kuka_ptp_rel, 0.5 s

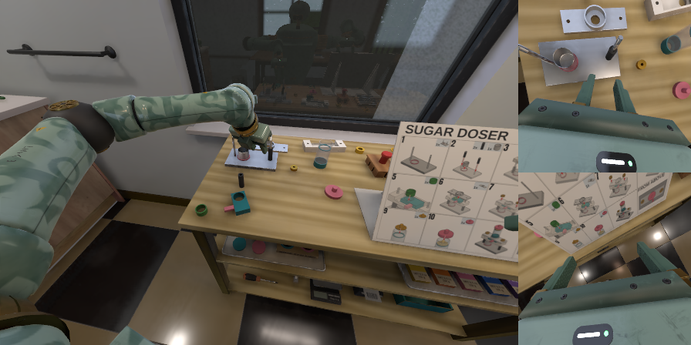R joints 106 76 -63 133 123 -117 -81, 470 -326 215, 49 -3 -87, -9 -100 -1, 110. L joints 108 44 -91 96 94 -82 -107, 662 212 112, 50 -7 -86, -13 -99 1, 34. Torso joints 199. Base. Camera 209 31 438, 69 28 -67, 37 -93 0

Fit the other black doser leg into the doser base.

R: PTP_REL {A1 -0.29, A2 0.01, A3 -0.07, A4 -0.06, A5 -0.36, A6 0.27, A7 -0.21}
L: PTP_REL {A1 5.28, A2 11.27, A3 -3.50, A4 21.97, A5 4.66, A6 -9.55, A7 19.34}
SET_torso({t1 0.9})
